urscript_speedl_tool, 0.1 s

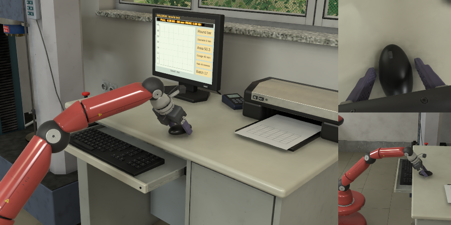R 49 534 1401, 44 78 45, 71 0 -70, 74. Camera 1355, 0 32 95, 100 -2 0

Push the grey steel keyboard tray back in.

speedl(in_tool([-0.022, -0.013, -0.124, 0.00, 0.00, 0.00]), a=5)
rq_move(83)
